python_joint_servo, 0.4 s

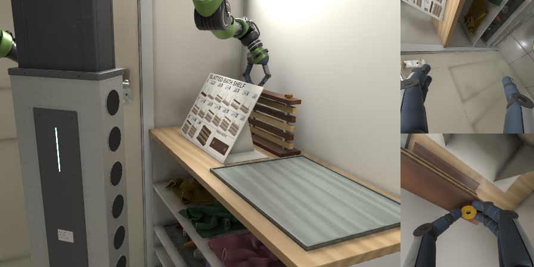R joints 7 35 53 -39 -91 -86, 656 -358 232, 1 1 -100, 18 98 1, 17, tips 0 -17 143, 12 17 145, -12 17 145. L joints -9 -48 111 0 -53 -1, 238 193 118, 75 -13 -64, -63 11 -77, 126, tips 0 75 145, 12 -74 147, -12 -74 147. Torso joints 844. Base. Camera -929 -583 475, 92 27 -28, 29 -96 2
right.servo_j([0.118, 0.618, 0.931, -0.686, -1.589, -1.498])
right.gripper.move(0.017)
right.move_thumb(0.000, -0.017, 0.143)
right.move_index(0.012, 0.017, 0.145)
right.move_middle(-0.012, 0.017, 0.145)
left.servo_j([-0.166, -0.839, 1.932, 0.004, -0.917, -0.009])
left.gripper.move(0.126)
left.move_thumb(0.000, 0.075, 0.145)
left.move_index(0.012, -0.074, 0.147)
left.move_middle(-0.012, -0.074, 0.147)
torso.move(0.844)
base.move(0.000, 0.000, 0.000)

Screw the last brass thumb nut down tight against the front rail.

right.servo_j([0.118, 0.689, 0.805, -0.674, -1.699, -1.289])
right.gripper.move(0.020)
right.move_thumb(0.000, -0.020, 0.143)
right.move_index(0.012, 0.019, 0.146)
right.move_middle(-0.012, 0.019, 0.145)
left.servo_j([-0.170, -0.840, 1.933, 0.003, -0.917, -0.004])
